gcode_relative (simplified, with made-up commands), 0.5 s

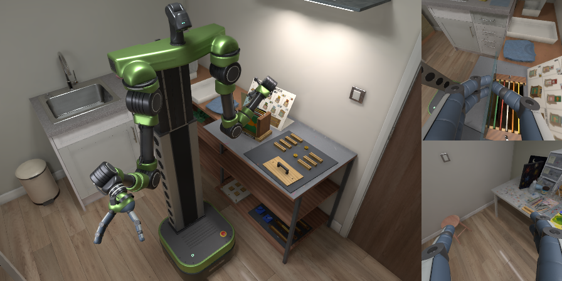R 472 -558 458, 71 -50 -50, -57 -82 0, 126, tips 0 -75 146, 12 74 147, -12 74 147. L -96 575 321, -68 -23 -70, -23 97 -10, 0, tips 0 7 144, 12 -8 146, -12 -8 146. Base. Camera 1136 -629 1331, -64 45 -63, 60 80 -4

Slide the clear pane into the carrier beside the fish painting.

T2 G91 G1 X0.2 Y0.2 Z-5.9
